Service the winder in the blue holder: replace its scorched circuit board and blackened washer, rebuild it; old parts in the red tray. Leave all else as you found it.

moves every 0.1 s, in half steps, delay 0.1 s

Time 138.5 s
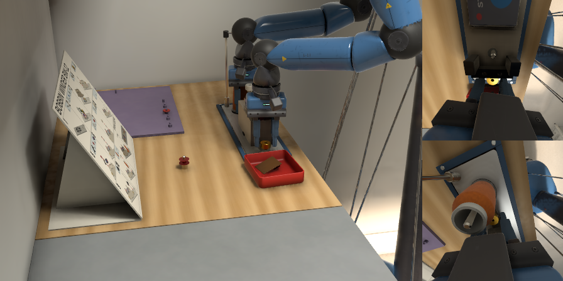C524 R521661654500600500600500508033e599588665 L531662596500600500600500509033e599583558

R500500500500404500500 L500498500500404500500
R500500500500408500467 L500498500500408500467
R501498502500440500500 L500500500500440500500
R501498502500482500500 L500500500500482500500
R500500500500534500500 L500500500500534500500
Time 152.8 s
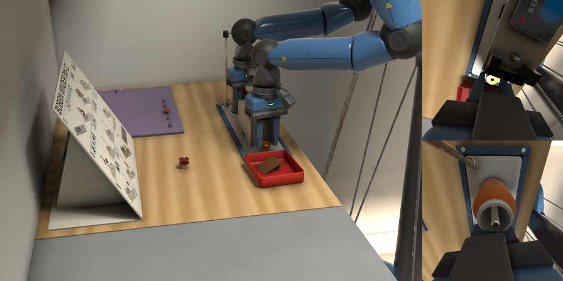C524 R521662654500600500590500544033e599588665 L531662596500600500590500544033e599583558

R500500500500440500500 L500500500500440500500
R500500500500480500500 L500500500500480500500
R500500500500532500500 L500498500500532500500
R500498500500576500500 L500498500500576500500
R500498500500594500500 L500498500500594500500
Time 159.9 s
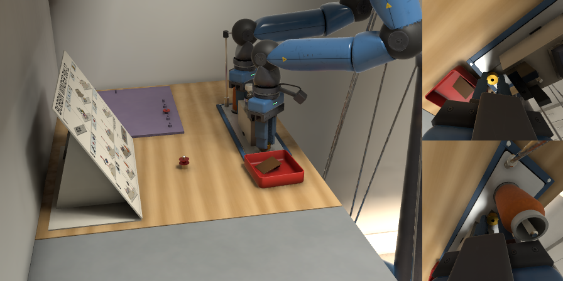C524 R521662654500600500560501580025e599588665 L531662596499600500560500580025e598583558

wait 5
L500502500
hold
hold
R500500500502540499500 L500502500500542500500
R500500500500582500500 L500502500500582500500
R500500500500596500500 L500502500500596500500
R500500500500596500500 L500502500500598500500
R500500500500598500500 L500502500500598500500
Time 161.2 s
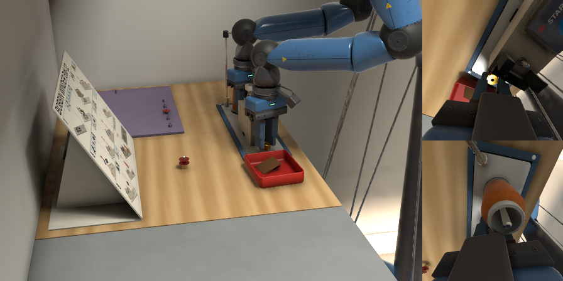C524 R521662654500600500591500542025e599588665 L531662596500600501590500543025e598583558

R500500500499598498500 L500502500500598500500
R500500500500596500500 L500502500500600500500
R500500500500590500510 L500502500500594500510
R500500500500560500508 L500502500500562500508
R500500500500520500500 L500502500500520500500
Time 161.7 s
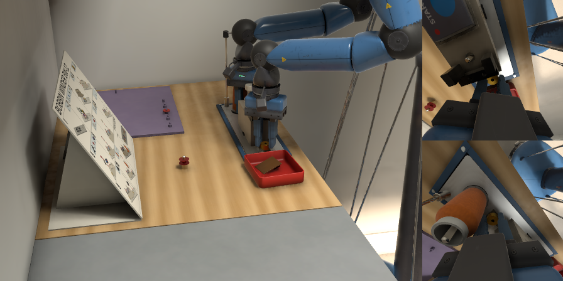C524 R521662654500600500589500454025e599588665 L531662596500600501589500455025e598584558

R500500500500468500500 L500502500500468500500
R500498500500424500500 L500500500500424500500
R500498500500406500500 L502498499500406500500
R500500500500402500500 L500498500500404500500
R500500500500402500500 L500500500500402500500
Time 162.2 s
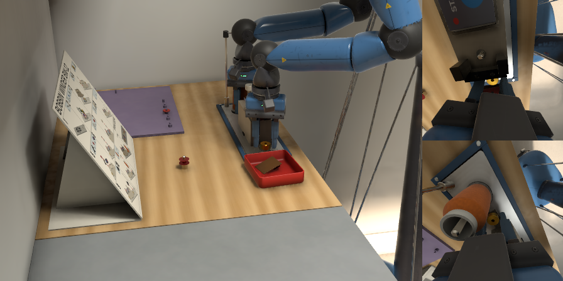C524 R521662654500600500599500489033e599588665 L531662596500600501599500490035e598584558

R500500500500402500500 L500500500500402500500
R500500500500404500500 L500500500500404500500
R500500500500410500467 L500500500500410500467
R500500500500440500500 L500500500500440500500
R500498500500482500500 L500500500500480500500
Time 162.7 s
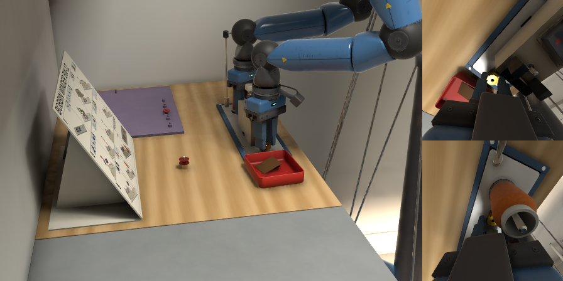C524 R521662654500600500569500572033e599588665 L531662596499600500569500572024e598583558

R500498500500534500500 L500500500500534500500
R500498500500576500500 L500500500500576500500
R500498500500594500500 L500500500500594500500
R500498500500598500500 L500500500500598500500
R500498500500598500500 L500500500500598500500
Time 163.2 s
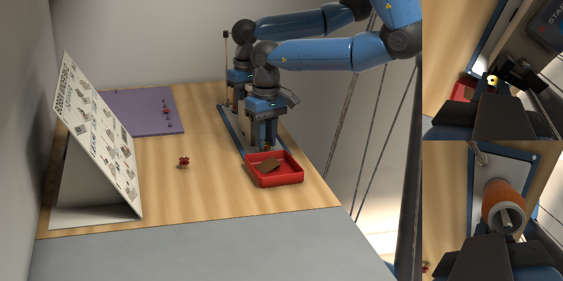C524 R521662654500600500591500542025e599588665 L531662596500600500591500542023e598584558

R500498500500596500500 L500500500500596500500
R500498500500596500500 L500500500500596500500
R500498500500592500510 L500500500500592500510
R500498500500560500509 L500500500500560500500
R500498500500520500500 L500500500500520500500
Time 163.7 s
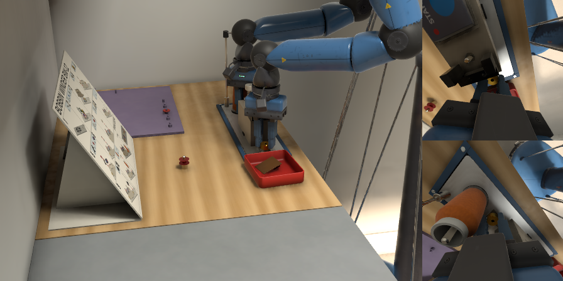C524 R521662654500600500589500454025e599588665 L531662596500600501589500454023e598584558

R500498500500466500500 L500500500500466500500
R500498500500424500500 L502500499500424500500
R500498500500406500500 L502500499500406500500
R502500499500402500500 L500500500500402500500
R502500499500402500500 L500498500500402500500
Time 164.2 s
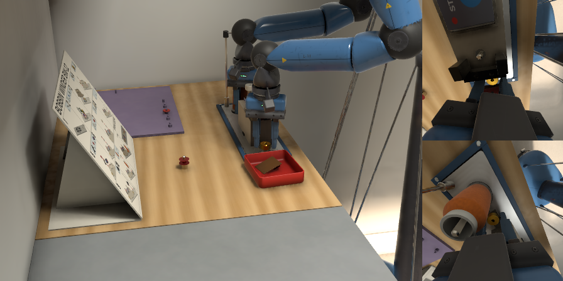C524 R521662654499600500599501489034e599588665 L531662596500600501599500490033e598584558

R500500500499404498500 L500498500500404500500
R500500500499404498500 L500500500500404500500
R500500500500408500466 L500500500500408500467
R501500502501440502500 L500500500500440500500
R500500500500474500500 L500500500500474500500
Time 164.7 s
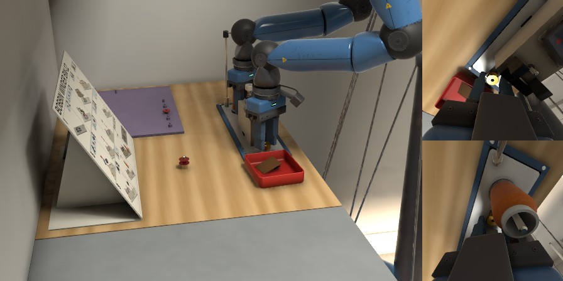C524 R521662654500600499569500572034e598588665 L531662596499600500569500572033e598583558

hold
hold
hold
hold
hold
R500500500500540500500 L500500500500540500500
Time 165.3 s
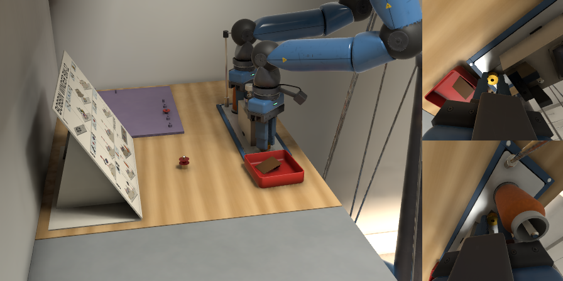C524 R521662654500600500561500580023e598588665 L531662596499600500560500580023e598583558

R500500500500582500500 L500500500500582500500
R500500500500596500500 L500500500500596500500
R500500500500596500500 L500500500500598500500
R500500500500598500500 L500500500500598500500
R500500500500598500500 L500500500500596500500
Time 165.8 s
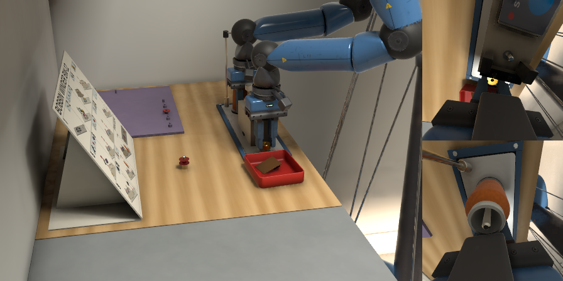C524 R521662654500600500599500516023e599588665 L531662596500600501599500515023e598584558

R500500500500598500500 L500500500500596500500
R500500500500590500510 L500500500500592500510
R500500500500560500500 L500500500500560500500
R500500500500520500500 L500500500500518500500
R500500500500466500500 L500500500500468500500
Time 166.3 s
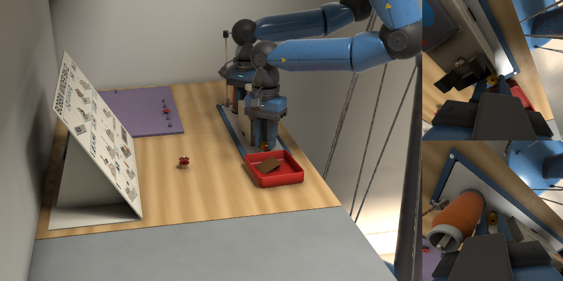C524 R521662654500600500584500446023e599588665 L531662596500600501584500446033e598584558

R500500500500422500500 L500498500500424500500
R500498500500406500500 L500498500500406500500
R500498500500404500500 L500500500500402500500
R500500500500402500500 L502500499500402500500
R500500500500402500500 L502500499500404500500
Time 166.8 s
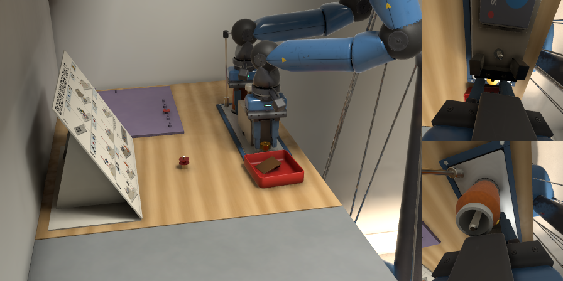C524 R521662654500600500599500517033e599588665 L530662596500600501598500518033e598584558

R500500500500404500500 L500500500500404500500
R500500500500410500467 L498500501500408500467
R500500500500440500500 L500498500500440500500
R500498500500480500500 L500498500500482500500
R500498500500534500500 L500500500500534500500
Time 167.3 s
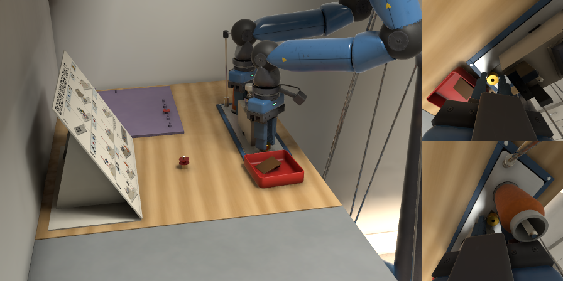C524 R521663654500600499562500578033e598588665 L531662596500600500562500578025e598583558

R502500499500576500500 L500500500500576500500
R500500500500594500500 L500500500500594500500
R500500500500598500500 L500500500500598500500
R500500500500598500500 L500500500500598500500
R500500500500596500500 L500500500500596500500
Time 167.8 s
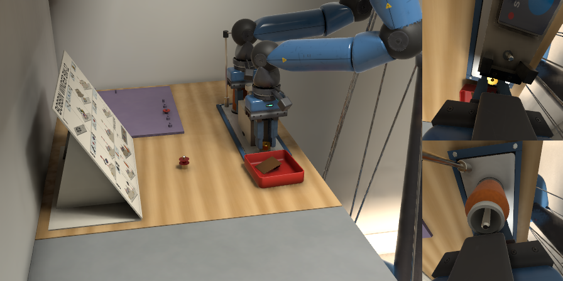C524 R521662654500600500599500515024e599588665 L531662596500600500599500515024e598583558

R500500500500596500500 L500500500500596500500
R500500500500592500510 L500500500500592500510
R500500500500560500509 L500500500500560500500
R500500500500520500500 L500500500500520500500
R500500500500468500500 L500500500500468500500
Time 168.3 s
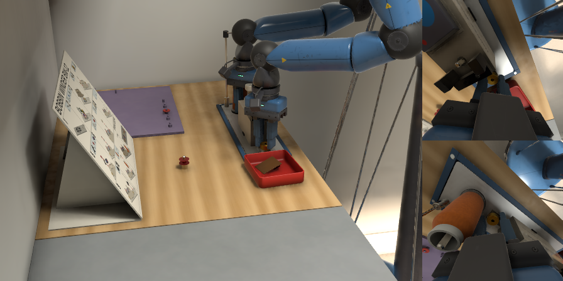C524 R521662654500600500584500446034e599588665 L530662596500600501584500446024e598584558

R500500500500424500500 L500500500500424500500
R500500500500406500500 L502500499500406500500
R500500500500402500500 L502500499500402500500
R500500500500402500500 L500500500500402500500
R500500500500402500500 L498498501500402500500
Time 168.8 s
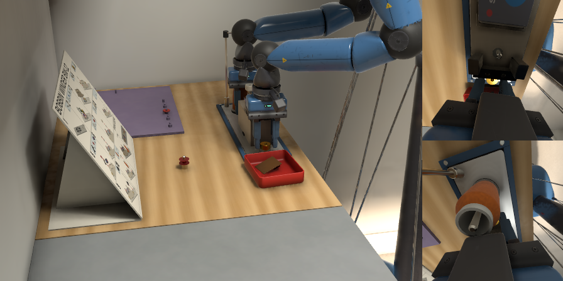C524 R521663654500600500598500517033e599588665 L531663596500600500598500518034e599583558

R500498500500404500500 L500498500500404500500
R500498500500410500467 L500500500500410500466
R502500499500440500500 L500500500500440500500
R502500499500474500500 L500500500500474500500
hold
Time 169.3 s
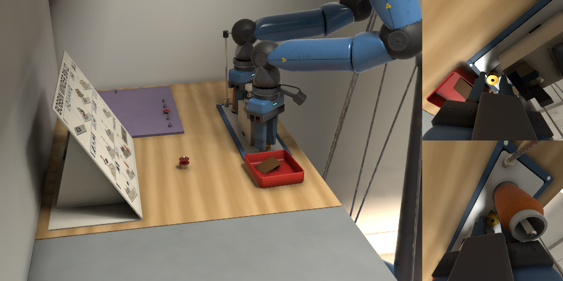C524 R521662654500600500562501579033e599588665 L530662596499600500562500579034e598584558

R500500500
L500500500500500500500
hold
hold
hold
